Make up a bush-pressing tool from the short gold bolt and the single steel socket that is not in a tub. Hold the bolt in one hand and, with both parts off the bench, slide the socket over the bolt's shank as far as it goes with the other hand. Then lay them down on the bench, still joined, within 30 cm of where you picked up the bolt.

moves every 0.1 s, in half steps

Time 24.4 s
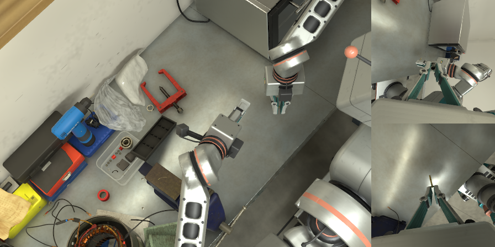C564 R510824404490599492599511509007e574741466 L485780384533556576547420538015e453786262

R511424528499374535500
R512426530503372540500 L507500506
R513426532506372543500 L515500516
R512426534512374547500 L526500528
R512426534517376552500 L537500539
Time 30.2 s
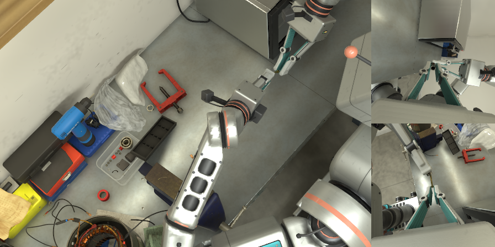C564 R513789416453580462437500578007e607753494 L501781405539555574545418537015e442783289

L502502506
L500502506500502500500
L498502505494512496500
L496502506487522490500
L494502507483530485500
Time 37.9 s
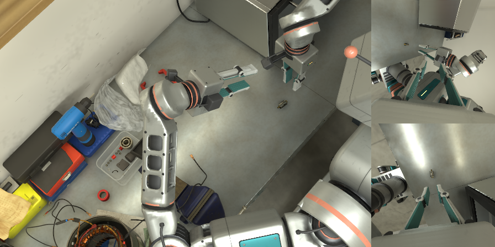C564 R520817420496600496437500577024e587740477 L489768399567558548545418537040e440780300

done
